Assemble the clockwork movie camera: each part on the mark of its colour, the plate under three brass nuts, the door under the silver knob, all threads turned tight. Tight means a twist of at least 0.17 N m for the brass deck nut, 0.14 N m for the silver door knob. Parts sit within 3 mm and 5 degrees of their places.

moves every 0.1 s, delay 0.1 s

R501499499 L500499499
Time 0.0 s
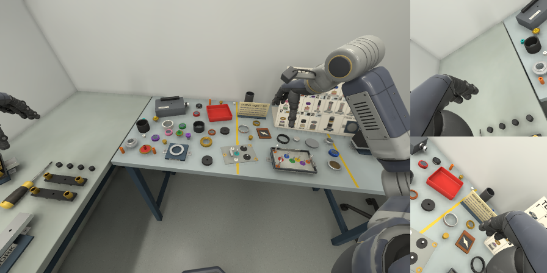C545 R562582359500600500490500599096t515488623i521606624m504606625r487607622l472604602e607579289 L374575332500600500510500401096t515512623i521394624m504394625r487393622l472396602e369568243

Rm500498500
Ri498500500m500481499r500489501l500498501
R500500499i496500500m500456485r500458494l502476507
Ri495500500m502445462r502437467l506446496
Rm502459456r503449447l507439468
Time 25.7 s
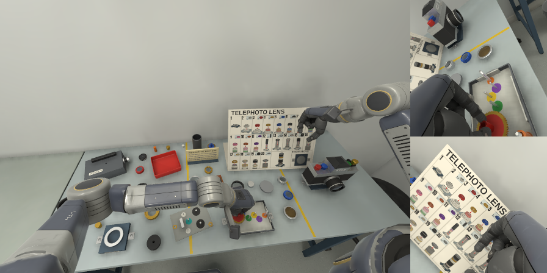C545 R584600352500600500473500596015t515526624i515568626m506543574r490540566l479539559e616586263 L528654306500600500406500467001t515466623i516445626m507455563r490457556l478458551e425603295

hold
hold
hold
L499499500501500498500
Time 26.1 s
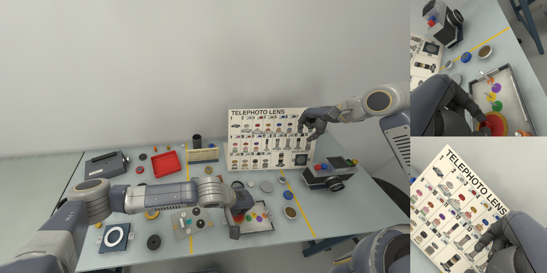C545 R585600352500600500473500596015t515526624i515568626m506543574r490540566l479539559e616586263 L529654306500600500406500467001t515466623i516445626m507455563r490457556l478458551e425603295

L499499502501500493500
L499501502501500492500
L499503500
L499505499500500499500
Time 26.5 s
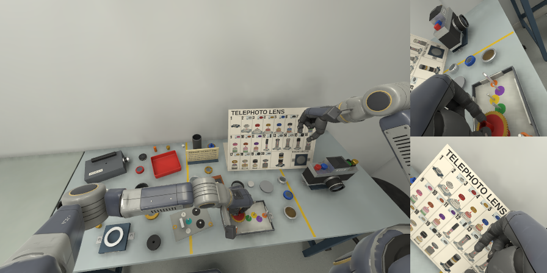C545 R585600352500600500473500596015t515526624i515568626m506543574r490540566l479539559e617586263 L529655307508600501406508467001t515466623i516445626m507455563r490457556l478458551e422606292

L499505499
L499505499
L499505499
L499505499
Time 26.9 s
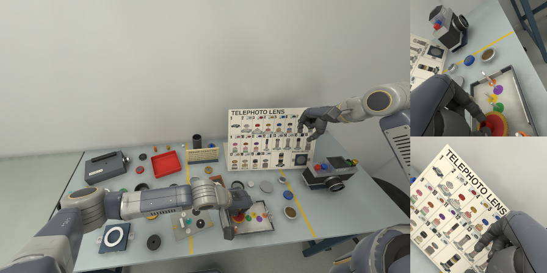C545 R585600352500600500473500596015t515526624i515568626m506543574r490540566l479539559e616586263 L529657307509600501406508467001t515466623i516445626m507455563r490457556l478458551e422607291

L499504499
L499504499
L499505499
L499505499
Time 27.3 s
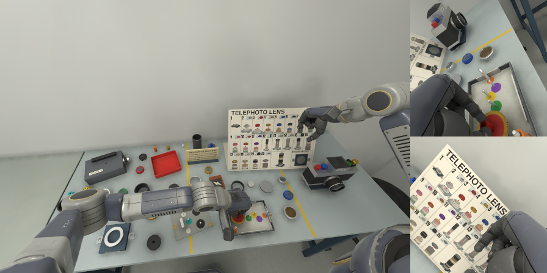C545 R585600352500600500473500596015t515526624i515568626m506543574r490540566l479539559e617586263 L529660307509600501406508467001t516466623i516445626m507455563r490457556l478458551e422608290

L499505499t501490497
L499505499
L499505499
L499504499
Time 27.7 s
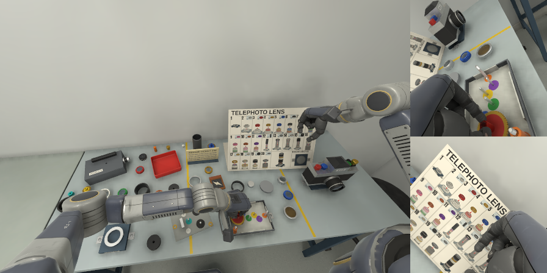C545 R585600352500600500473500596015t515526624i515568626m506543574r490540566l479539559e616586263 L529662307509600501406508467001t516466624i516445626m507455563r490457556l478458551e422609290

hold
hold
R489497505500501500500t500497501i500502500 Lt500491498i501509497
R477495513500502500500i500503500 Lt500496499i501504499
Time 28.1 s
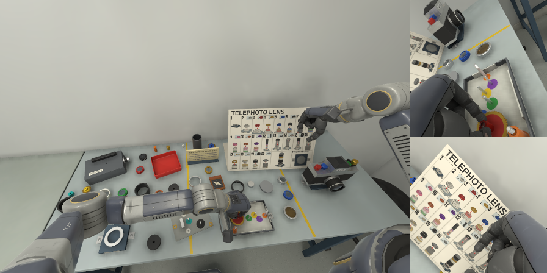C545 R584600352500600500473500596015t515526624i515568626m506543574r490540566l479539559e616586265 L529663307509600501406508467001t516466624i516445625m507455563r490457556l478458551e422609289

R465493521500503500500t500497500 L499500500t500501500i500499500
R456492526500505500500 L499498500t501502500i500498500
R452493529500505499500e485482544 L499492500t500503500i499497500
R452494529501505499500e481483543 L497485498t500504500i499496500
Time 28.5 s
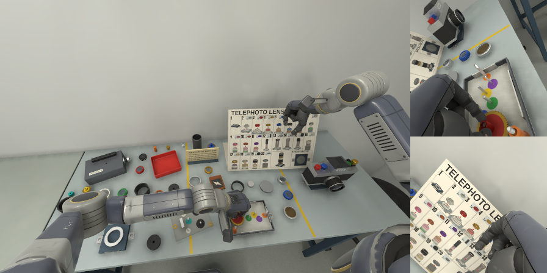C545 R568597362500600499479501598020t515523624i515571626m506544574r490540566l479539559e612580281 L529662307508600501406508467005t516469624i516443626m507455563r490457556l478458551e422609290

R452496528501505500500e476487542 L486483495t500510500i499487500m500500503r500501504l501502503
R452498528501505500500e472488541 L471485493500501500500t499510501i499486500m500501504r500501503l500501503e472490495
R451501528501505500500e468489539 L454488491500501501500t500506501m500501508r500502507l501502505e458487487
R451504528501505500500e465492536 L442491489500501501500t500502500r500501504e448484478
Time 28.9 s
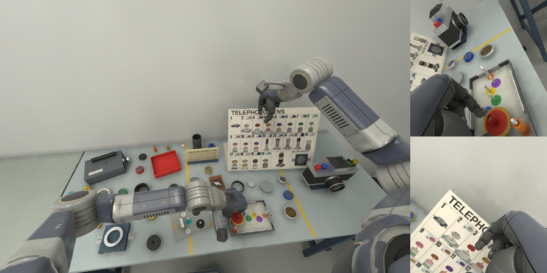C545 R547597376500600500486500599020t515522624i515571626m506544574r490540566l479539559e599574299 L520656306508600501406508468020t515478624i515430626m507456566r490458559l478459553e410605287

R452509527501505500500e461496533 L437494487499501501500m500500506
R454512527501505500500e460496529 L437495487499501501500m500500502r500500502l500500502
R456518526501505500500 L438497488500501501500m500500502r500500502
R459524525501505500500 L438498488500501502500m500500502r500500502l500500502
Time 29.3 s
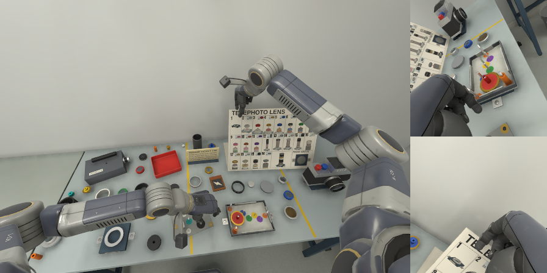C545 R527601389500600500494500600020t515522624i515571626m506544574r490540566l479539559e583572312 L493653301507600501405507468022t515479624i515428626m507457572r490459563l478460557e387594272

R463532523500504500500 L438498488499501502500r500500502
R468538520500503500500 L438499488499501501500l501500501
R477541514501503500500e471513506 L438500489500501501500l501500501
R485542509e479515502 L438500489500501501500r500500501
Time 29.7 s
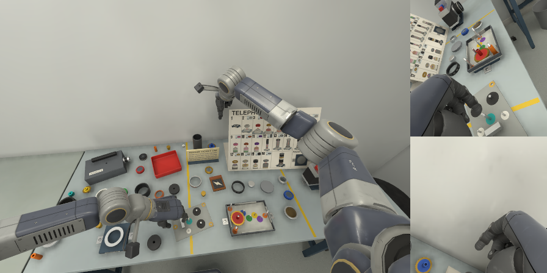C545 R511616399500600499499501600020t515522624i515571626m506544574r490540566l479539559e567576318 L466653296506600500405506470021t515479624i515428626m507457574r490459565l478461559e372576252

R492542505e485518499 L439500488500501502500
R497543502e490518497 L439500488500502502500
R500545500e492519496 L439501488
R501548500e491520495 L439501489499502501500
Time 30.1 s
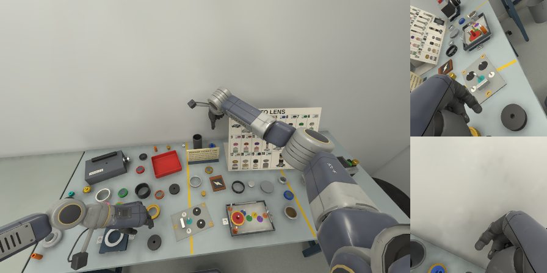C545 R508635402501600500500500600020t515522624i515571626m506544574r490540566l479539559e562584317 L438653292504600501404504471022t515479624i515428626m507457574r490459566l479461559e370571226

R501549499e488520495 L439501489
R501547499500501500500e487518494 L439502489
R501539499e487514495 L439503489500501502500
R502527499 L439503489
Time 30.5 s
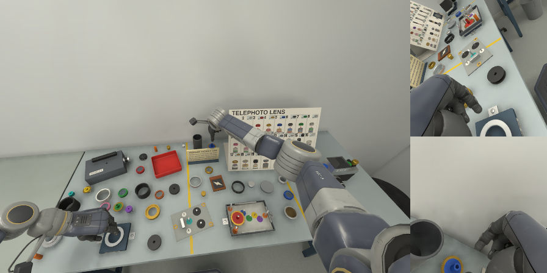C545 R508656402500600499501501600020t515522624i515571626m506544574r490540566l479539559e557592315 L411654287504600500404504472022t515479624i515428626m507457574r490459566l479461559e373571214

R502513499 L439504488500501502500
L440504488e500502501
L440505488500502502500e497502510
L441506489e496505515
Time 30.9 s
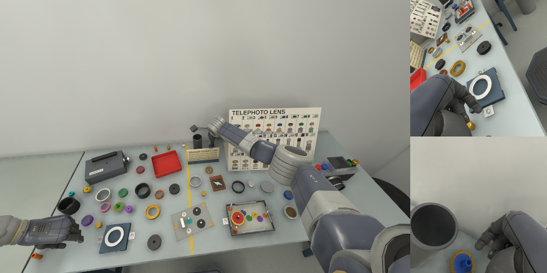C545 R508662402501600500501500600020t515522624i515571626m506544574r490540566l479539559e555593314 L387655283502600501404502473022t515479624i515428626m507457574r490459566l479461559e374572212

L445507490e496508518
L452508491499501501500e496508521
L464510493e497508521
R501499499 L476511495500500502500e497508518
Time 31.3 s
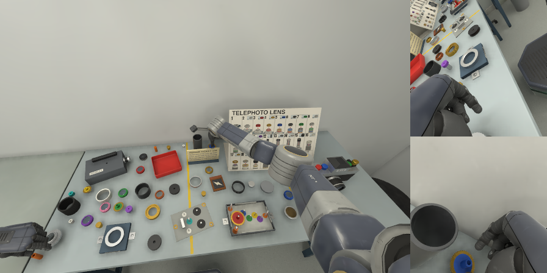C545 R508662402500600500501500600020t515522624i515571626m506544574r490540566l479539559e556593314 L360659279501600500403502475022t515479624i515428626m507457574r490459566l479461559e372576221

L489507497
hold
L501499499
hold
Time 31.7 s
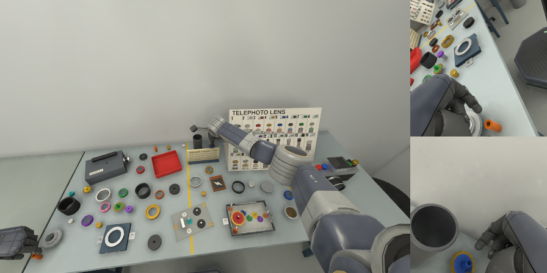C545 R508662402500600500501500600020t515522624i515571626m506544574r490540566l479539559e556593314 L355662278500600501403500475022t515479624i515428626m507457574r490459566l479461559e372577223

hold
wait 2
L502499500
hold
hold
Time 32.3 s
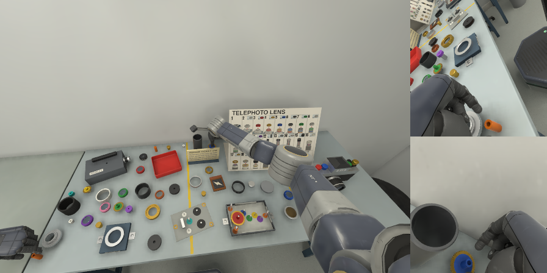C545 R508662402500600500501500600020t515522624i515571626m506544574r490540566l479539559e555593314 L355662278500600500403500475022t515479624i515428626m507457574r490459566l479461559e372577223

hold
R502511499t500505500i500494500
R502521499
R502516499t500505500i500494500
Rt500504500i500494500
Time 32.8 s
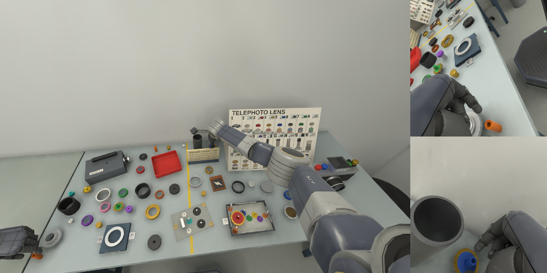C545 R508668402501600499501501600014t515526624i515566626m506544574r490540566l479539559e553595313 L355662278500600500403500475022t515479624i515428626m507457574r490459566l479461559e372577223

Rt500504500i500494500
Rt500500499i500497499
Rt500505499i501493498m500500499r500500499
Rt500508498i501491497m500500497r500500497l500500498
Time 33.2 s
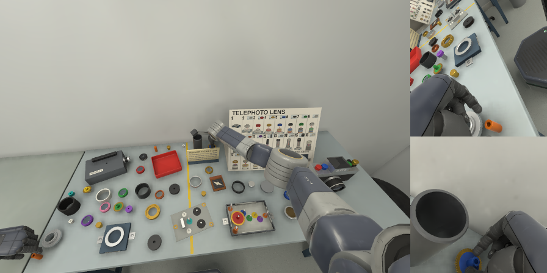C545 R508668402500600500501500600008t515529624i515561625m506544574r490540566l479539559e553595313 L355662278500600500403500475022t515479624i515428626m507457574r490459566l479461559e372577223

Rt500501501i500499501m499500500r500500501l500500501
Rt500497501i499504501m500500501r500500501l500500501
Rt500501500i500499500m500500501r500500501l500500501
Rt501509497i502491497m500500497r500500497l501500498
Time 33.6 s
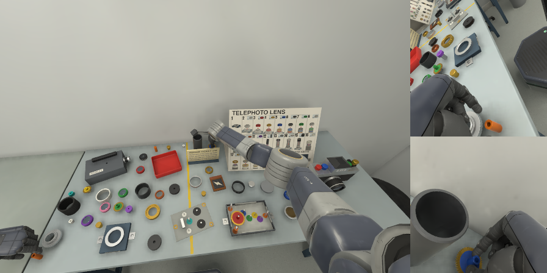C545 R508668402500600500501500600005t515531624i516559625m506543574r490540566l479539559e553595313 L355662278500600500403500475022t515479624i515428626m507457574r490459566l479461559e372577223

Rt501512497i502489497
Rt500499500i500502500m500500501r500500501l500500501
Rt500503500i500499500m500500502r500500501l500500501
Rt501507498i501494498m500500499r500501499l500501499
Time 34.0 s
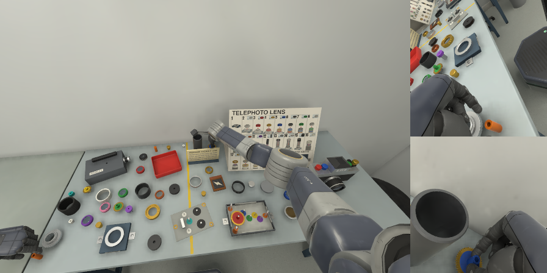C545 R508668402500600500501500600002t515533624i516557625m506544573r490540565l479539559e553595313 L355662278500600500403500475022t515479624i515428626m507457574r490459566l479461559e372577223

Rt501510498i501491497m500500497r500500497
R502499499m500500497r500500497l501500497
Ri501491497m500500497r500500497l501500498
Rt501510497i501490497m500500497r500500497l501500498
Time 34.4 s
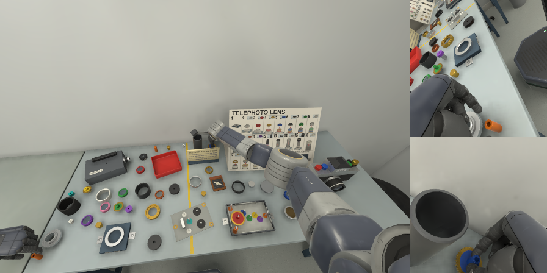C545 R509668402500600500501500600001t515534624i516556625m506544570r490540562l479540556e553595313 L355662278500600500403500475022t515479624i515428626m507457574r490459566l479461559e372577223

Rm500500497r500500497l500500498
Rm500500497l500500498
R501496499m500500497r500501497l500500498
R501490498
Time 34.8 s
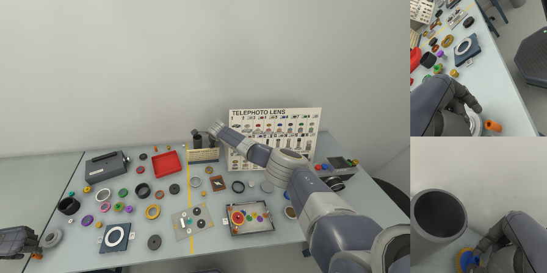C545 R509668402500600500501500600001t515534624i516556625m506544567r490540559l479540554e553595313 L355662278500600500403500475022t515479624i515428626m507457574r490459566l479461559e372577223

R501482499m500500497l500501498
R501474499
R501465499m500501498r499501499
R501458498e512483506
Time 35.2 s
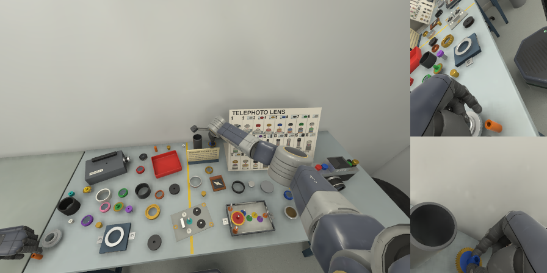C545 R508661402500600500501500600001t515534624i516556625m506544564r490541557l479541552e556593314 L355662278500600500403500475022t515479624i515428626m507457574r490459566l479461559e372577223

R502454498l500501499e512480507
R502453499r500501499e508481506
R502454496500498500500e510483504
R503457489500494500500e517485501
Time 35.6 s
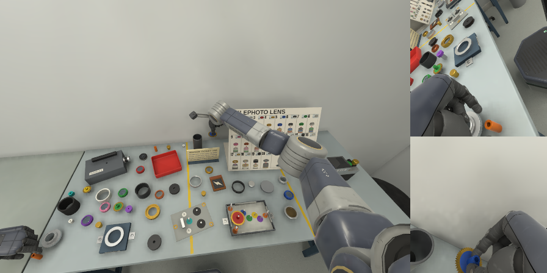C545 R508639402500600500501500600001t515534624i516556625m506545563r490542556l478542551e563584317 L355662278500600500403500475022t515479624i515428626m507457574r490459566l479461559e372577223

R506466484500487500500e523491497
R507479481500479500500e527497493
R508489480500473501500 L502499499
R507494480499471500500
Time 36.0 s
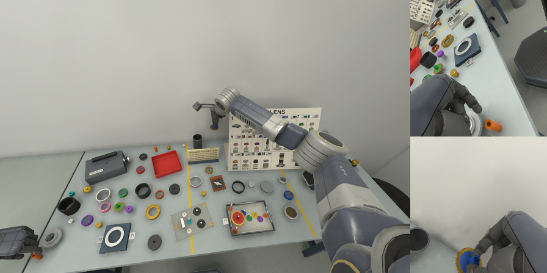C545 R510626395501600501477500597001t515534624i516556625m506545563r490543556l478542551e575582314 L355662278500600500403500475022t515479624i515428626m507457574r490459566l479461559e372577223

R507496481499471500500
R506498481500471500500
R507500480500471500500
R507500479500471500500
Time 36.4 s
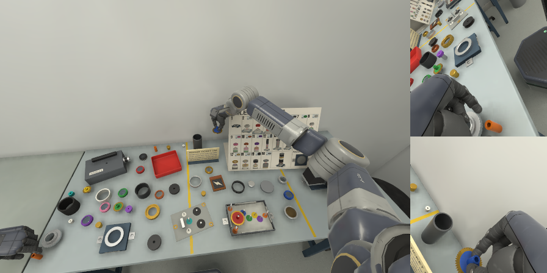C545 R513625387501600501437500578001t515534624i516556625m506545563r490543556l478542551e582586309 L355662278500600500403500475022t515479624i515428626m507457574r490459566l479461559e372577223

R508502479499471500500e507504494
R509503478499471500500e505503496
R509504477500471500500e503505496
R509505474500471500500e502506496
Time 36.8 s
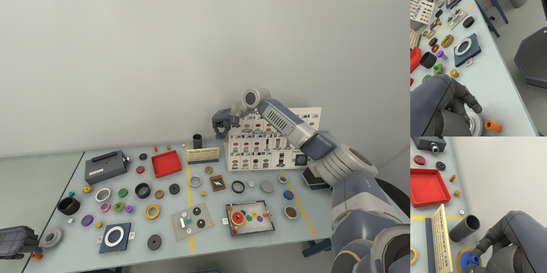C545 R516626377501600500410500544001t515534624i516556625m506545563r490543556l478542551e585588306 L355662278500600500403500475022t515479624i515428626m507457574r490459566l479461559e372577223

R510507471500472500500e504505495
R512510466500473500500
R514513459499477500500
R516517452499485500500
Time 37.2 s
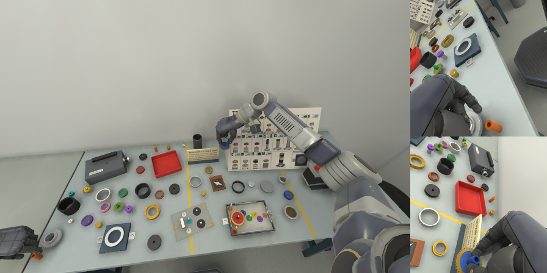C545 R520630364500600501400500503001t515534624i516556625m506545563r490543556l478542551e589592302 L355662278500600500403500475022t515479624i515428626m507457574r490459566l479461559e372577223

R518520447500492500500e524523464
R519523444e525524456
R519525444e520526451
R518526445e515526448
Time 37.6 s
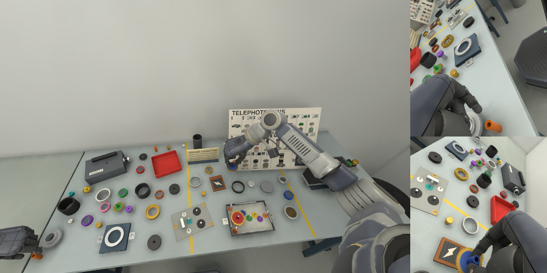C545 R526638344500600501400500492001t515534624i516556625m506545563r490543556l478542551e597601288 L355662278500600500403500475022t515479624i515428626m507457574r490459566l479461559e372577223

R517525448e510522447
R516523453e506518449
R513520461
R510516470
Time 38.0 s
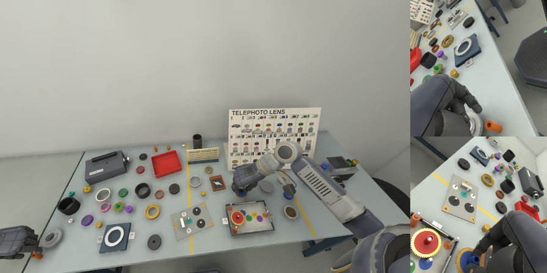C545 R534650319500600501400500493001t515534624i516556625m506545563r490543556l478542551e602612259 L355662278500600500403500475022t515479624i515428626m507457574r490459566l479461559e371577223

R507510480
hold
R501501498
hold
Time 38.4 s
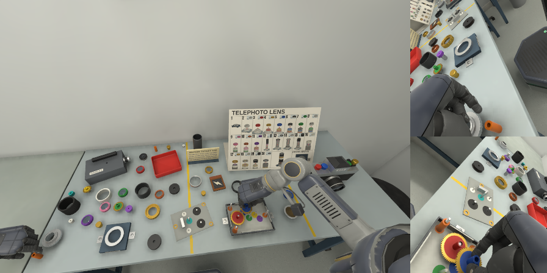C545 R536654312500600501400500493001t515534624i516556625m506545563r490543556l478542551e602614253 L355662278500600500403500475022t515479624i515428626m507457574r490459566l479461559e371577224

hold
hold
hold
R500501499t503510497r500501500
R499504500
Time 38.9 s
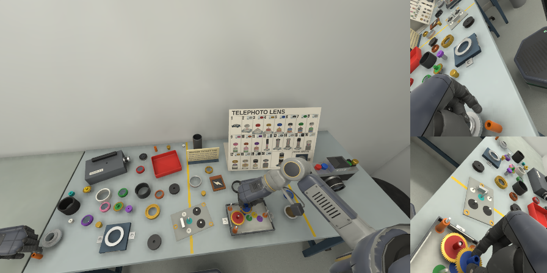C545 R536654312500600500400500493001t515534624i516556625m506545563r490543556l478542551e602614254 L355662278500600500403500475022t515479624i515428626m507457574r490459566l479461559e371577223

R499505500
R500505499
R501505499
R501505499t500510497i502490496
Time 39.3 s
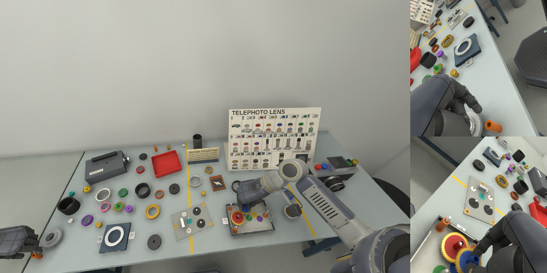C545 R535656312500600500400500493001t516534624i516556625m506545563r490543556l478542551e601614253 L355662278500600500403500475022t515479624i515428626m507457574r490459566l479461559e372577223

R501505499
R502506500
R502506500
R501505499
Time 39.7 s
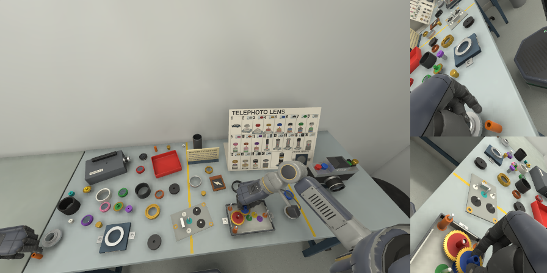C545 R535659313500600500400500493001t515534624i517556625m506545563r490543556l478542551e600615253 L355662278500600500403500475022t515479624i515428626m507457574r490459566l479461559e372577223

R501505499
R501505499
R501505499
R501506499
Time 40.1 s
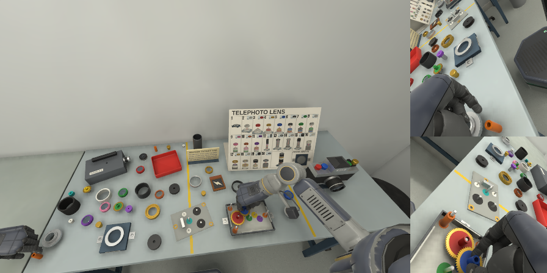C545 R535661313500600500400500493001t515534624i517556625m506545563r490543556l478542551e600616252 L355662278500600500403500475022t515479624i515428626m507457574r490459566l479461559e372577223

R501506499
R501505499
R501503499
hold
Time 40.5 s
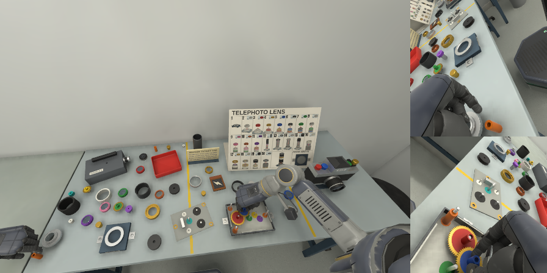C545 R535663313500600500400500493001t515534624i517556625m506545563r490543556l478542551e599616252 L355662278500600500403500475022t515479624i515428626m507457574r490459566l479461559e372577223

R501500499
hold
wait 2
L503510499t499496500i500506499
Rt503510497 L504520499
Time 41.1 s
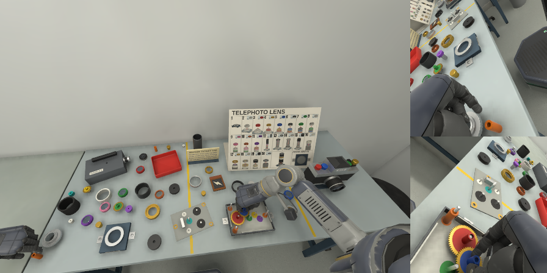C545 R535664313500600500400500493001t515534624i517556625m506545563r490543556l478542551e599616252 L355662278500600500403500475021t515479624i515428626m507457574r490459566l479461559e372577223

R501500499 L503515499t500496500i500506500
L501504499t500496500i500504500
Li500504500
L501499499t500497500i500505500
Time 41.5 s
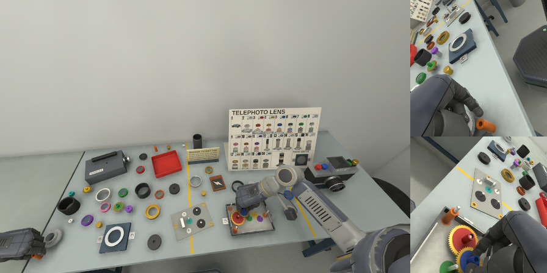C545 R535664313500600500400500493001t516534624i517556625m506545563r490543556l478542551e599616252 L356668278500600500403500475013t515473624i515435625m507457574r490459566l479461559e372581225

Lt500496500
Lt500496500i500504500
Lt500496500i501505500
Lt500496500i501505500
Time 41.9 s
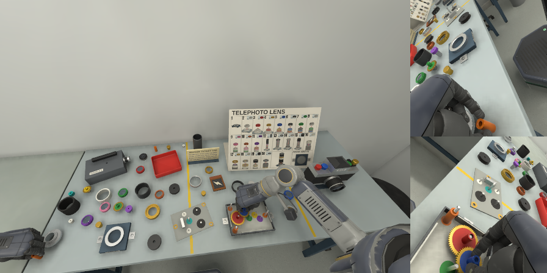C545 R535664313500600500400500493001t516534624i517556625m506545563r490543556l478542551e599616252 L356668278500600500403500475006t515469624i515440625m507457574r490459566l479461559e372581225

Lt500496500i501505500
Lt500499499i500502499
Lt501494498i501506497m500500499r500500499l500500499
Lt501490497i501510496m500500497r500500497l500500497
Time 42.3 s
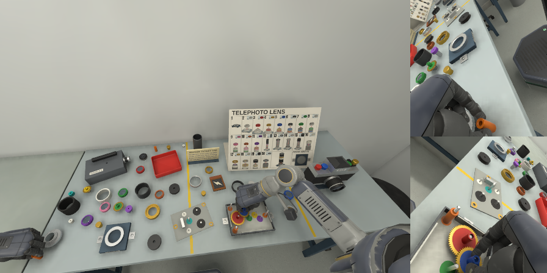C545 R535664313500600500400500493001t516534624i517556625m506545563r490543556l478542551e599616252 L356668278500600500403500475004t515468624i516442626m507457574r490459566l479461559e372581225

Rt501507498i501493498 L501498499t501489497
Rt500502499i500498499 L501493499m500500497r500500497
Rt500499500i500501500 L502486499i502510497m500500497r500500497l501499498
Rt500498500i500502500 L507477501m500500497l501499498e497484493
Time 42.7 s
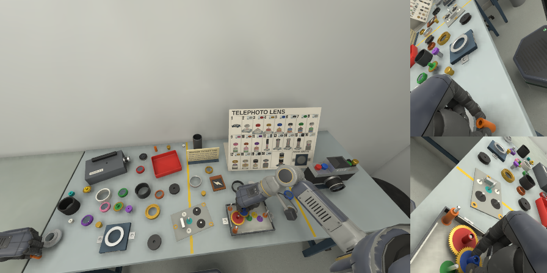C545 R535664313500600500400500493003t515533624i516557625m506545563r490543556l478542551e599616252 L356665278500600500403500475002t515467624i516443625m507456570r490459562l479460556e372579223

R501498499t501497500i500503500 L515469503m500500497r500500497l501499498
R501491499t501496500i500504500 L532467506500499500500m500500497l500500498
R503484500500501500500t500495500i499508500m500498503r500498503l500499504 L548469510500498500500m500500497r500499497l500500498e503481478
R508482505500505500500m500499504r500499503l500499503 L557476512500497500500e503481482
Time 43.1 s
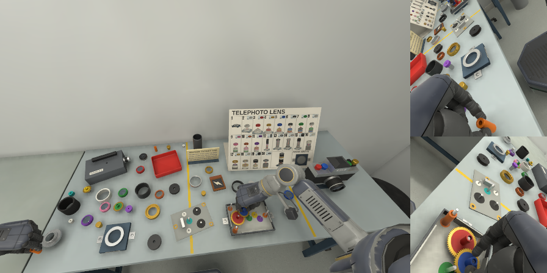C545 R536660313500600500400500493009t516529624i516562625m506544563r490543557l478541551e600616252 L369652281499600500404499474002t515467624i517443625m507456567r490459559l479460553e372570215

R515482510500510500500t499497500i499505500m500499508r500498506l501498506 L560482513500497499500m500500497r500499498l500499498e502487489
R522481516500517500500r500499503l500499503 L562487514500497499500e501494496
R526479520500521500500m500500503l500500503 L562490514m500499498r500499498e499493502
R528480522500522500500m500500502r500500502l500500502 L562493514501497499500e497494508
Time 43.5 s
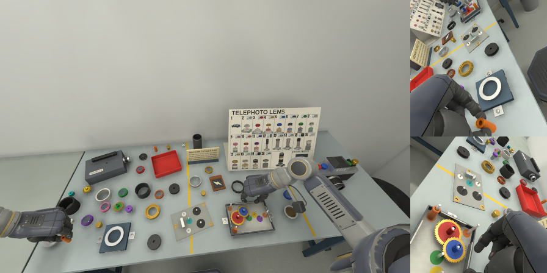C545 R544652320500600500401500517014t515526624i515567625m506543571r490541561l478540557e602614250 L396646288499600500405499470002t515467624i517443625m507456564r490458557l478459551e372565213

R529481522500523500500m500500502e506495495 L562495514501497499500e496497513
R529481522501523500500r500500502e505493496 L562496513500497499500e494498521
R529482522501523500500m500500502r500500502l501500501e504493498 L562497513500497500500e493496531
R529483522500523500500m500500502r500500502 L562499514500497500500e492495541
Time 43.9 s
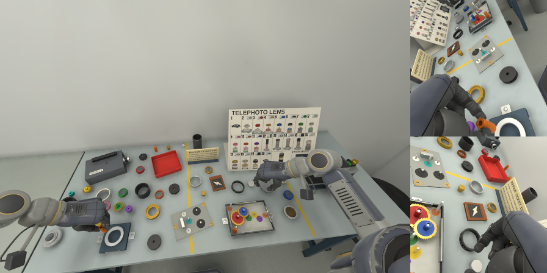C545 R557644330500600500413500550014t515526624i515567625m506543573r490541564l478540558e604611249 L423644294499600500406499465003t515467624i517443625m507455563r490458556l478459551e370563223

R529483522500523500500 L562499514501497499500e495493553
R528483522500523500500r500499501l500499501 L561500514501497500500e499491562
R529483522501523500500r500499501 L561501514500497500500e507488574
R528483522501522500500 L562502513500497499500e515491577
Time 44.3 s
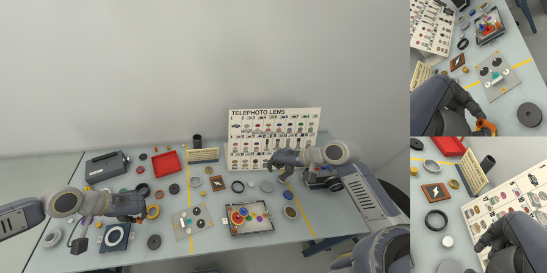C545 R570636340500600500436500577014t515526624i515567625m507543574r490540566l479539560e606609250 L450644300499600500408499462003t515467624i517443625m507455563r490458556l478459551e370559251

R528483521500522500500 L562502513501497499500e521512568
R526484519500521500500 L562502513501497500500e525533557
R523486517501519499500 L561503514500496500500e531543551
R518489513501515499500 L560503515500496500500
